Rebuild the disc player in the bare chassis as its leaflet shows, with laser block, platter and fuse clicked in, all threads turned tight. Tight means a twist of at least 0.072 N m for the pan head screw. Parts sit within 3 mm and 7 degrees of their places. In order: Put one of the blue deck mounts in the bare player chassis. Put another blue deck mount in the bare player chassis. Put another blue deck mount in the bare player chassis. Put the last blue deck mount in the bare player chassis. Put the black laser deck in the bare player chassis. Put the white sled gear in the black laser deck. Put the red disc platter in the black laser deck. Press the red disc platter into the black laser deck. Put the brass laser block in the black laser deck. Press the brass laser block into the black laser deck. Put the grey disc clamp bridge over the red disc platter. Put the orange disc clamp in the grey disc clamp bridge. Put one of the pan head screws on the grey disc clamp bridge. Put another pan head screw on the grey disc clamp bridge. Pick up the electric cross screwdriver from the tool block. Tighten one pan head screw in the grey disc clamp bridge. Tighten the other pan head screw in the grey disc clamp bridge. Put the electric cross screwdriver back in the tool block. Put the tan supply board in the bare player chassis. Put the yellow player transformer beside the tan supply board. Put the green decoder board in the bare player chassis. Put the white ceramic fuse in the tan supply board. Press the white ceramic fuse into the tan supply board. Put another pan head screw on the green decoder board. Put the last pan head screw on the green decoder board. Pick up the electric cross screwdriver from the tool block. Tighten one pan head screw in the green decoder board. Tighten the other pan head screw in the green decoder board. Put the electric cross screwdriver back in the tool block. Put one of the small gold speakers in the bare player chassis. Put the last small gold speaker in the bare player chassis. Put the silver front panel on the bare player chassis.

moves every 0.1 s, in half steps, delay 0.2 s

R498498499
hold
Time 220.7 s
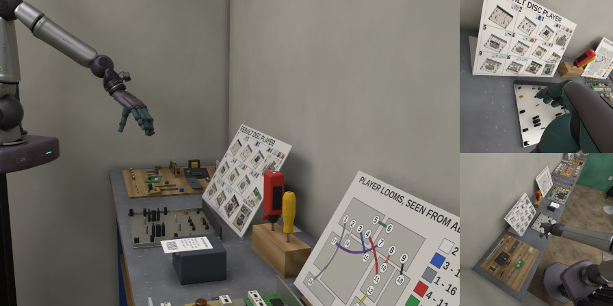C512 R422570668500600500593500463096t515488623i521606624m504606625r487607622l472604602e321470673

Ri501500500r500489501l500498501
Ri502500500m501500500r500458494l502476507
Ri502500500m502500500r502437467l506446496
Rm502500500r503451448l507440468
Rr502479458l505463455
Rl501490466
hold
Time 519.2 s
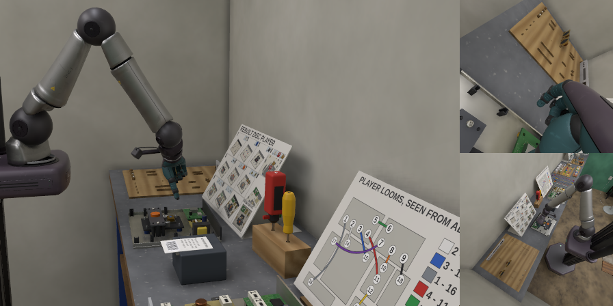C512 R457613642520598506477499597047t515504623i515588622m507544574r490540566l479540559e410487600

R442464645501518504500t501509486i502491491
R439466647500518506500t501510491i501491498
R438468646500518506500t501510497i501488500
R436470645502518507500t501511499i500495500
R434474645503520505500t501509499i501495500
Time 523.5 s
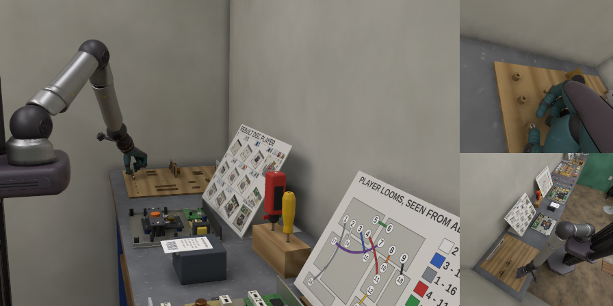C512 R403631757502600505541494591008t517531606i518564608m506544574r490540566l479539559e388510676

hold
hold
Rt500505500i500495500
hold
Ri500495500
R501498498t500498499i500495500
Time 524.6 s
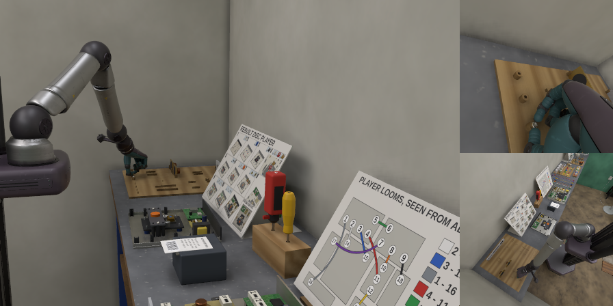C512 R403632757502600505541494591003t517531606i519554609m506544574r490540566l479539559e389510676

Rt501506498i501495496m501500497r500500497l501500497
hold
Rt500505498i501493496m500500497r500500497l501500497
Rm500500497r500500497
Rm500500497r500500497l500500498
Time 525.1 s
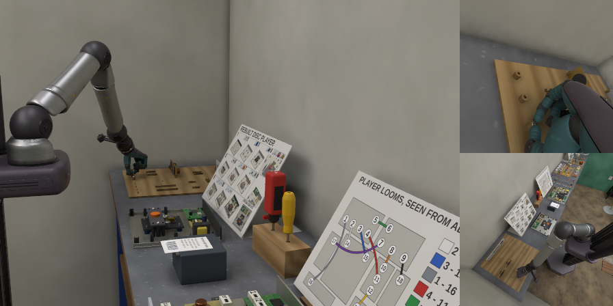C512 R403632757502600505541494591000t518535605i519555608m506544570r490540562l479539556e389510676

Rm500500497r500500497l500500498
Rm500500497l500500498
Rm500500497r500501497l500501498
R499494497
R499486497m500500497l500501498
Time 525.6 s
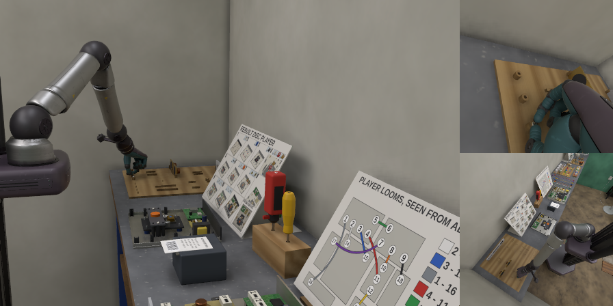C512 R403632757502600505541494591000t518535605i519555608m507544566r491540559l479540553e389510676

R499478497i502492496m500501498r499501499
R499472497
R499466497
R501456496t501505497m500500499r500501499l500501500
R507444485500504500500
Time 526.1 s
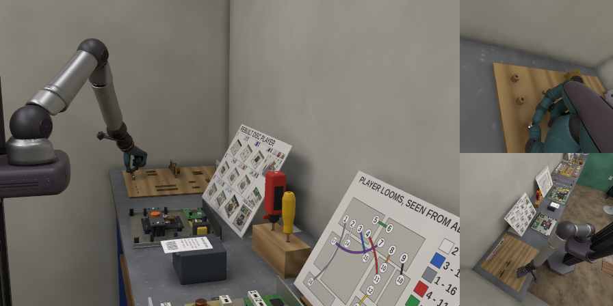C512 R403628757502600505541494591000t518535606i520553608m507545563r490541557l478541551e386507675

R518432470499510502500
R528428452497518501500
R543430423499528502500
R553436399499538502500e404450466
R564450375499546504500
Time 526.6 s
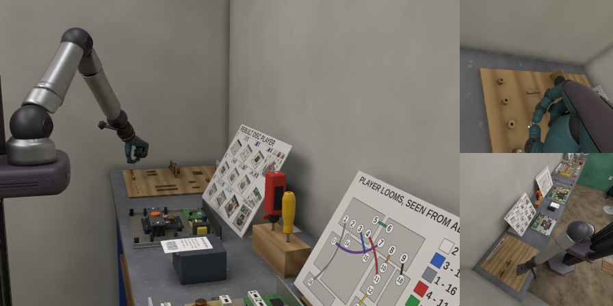C512 R406616750502600504548496588000t519535606i520553608m507545562r490542556l478542551e370497672

R566466363499548504500e466456454
R563480358499548504500e516454442
R565490353499546504500e548454433
R564498348499544504500e557460432
R564502350499540504500e556466434
